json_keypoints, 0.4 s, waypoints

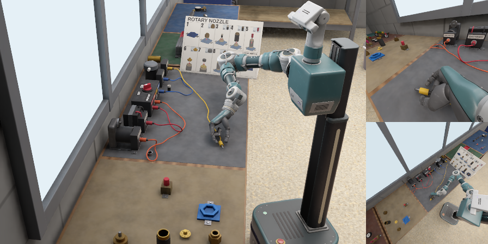R 455 54 21, 1 69 -73, 100 -2 -1, 16, tips 15 25 124, 15 69 125, 6 43 74, -10 40 66, -22 39 59. Base. Camera 969 1658 1128, -18 -84 -52, -98 21 0
{"arm": {"points": [453.9, -27.9, 108.7, 437.1, 54.8, 21.6, 472.9, 54.0, 21.3], "thumb": [15.1, 25.1, 124.2], "index": [15.1, 68.9, 125.5], "middle": [6.2, 42.9, 73.5], "ring": [-9.7, 39.9, 65.9], "little": [-21.5, 39.4, 59.0]}, "base": [0.0, 0.0, 0.000]}

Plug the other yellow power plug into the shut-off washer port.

{"arm": {"points": [454.2, -27.7, 99.0, 437.4, 55.1, 11.9, 473.2, 54.2, 11.6], "index": [14.9, 68.6, 125.4], "middle": [6.1, 43.1, 73.8], "little": [-21.3, 39.4, 58.4]}}
